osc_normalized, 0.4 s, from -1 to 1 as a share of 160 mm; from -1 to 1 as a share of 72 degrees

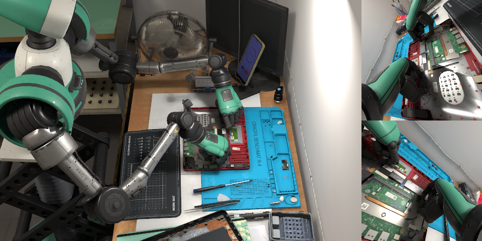R 511 -50 12, 0 1 -100, 100 -5 0, 0, tips 17 37 105, 19 52 106, 6 44 64, -10 42 58, -22 41 52. L 551 113 9, 0 -1 -100, -28 96 -1, 1, tips 18 -35 106, 18 -59 107, 6 -43 74, -10 -40 66, -21 -39 60. Base. Camera 439 -1183 1246, -2 73 -68, 100 -3 -6

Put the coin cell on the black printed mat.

[-0.018, 0.003, 0.017, 0.000, 0.000, 0.000, 1.00, 0.000, 0.000, 0.000, 0.001, -0.006, 0.000, 0.000, 0.000, 0.000, 0.000, 0.000, 0.000, 0.000, 0.000, 0.000, 0.000, 0.000, 0.000, 0.000, 0.000, 0.000, 0.97, 0.000, 0.000, 0.000, -0.005, -0.001, 0.006, 0.000, 0.000, 0.000, 0.000, 0.000, 0.000, 0.000, 0.000, 0.000, 0.000, 0.000, 0.000]
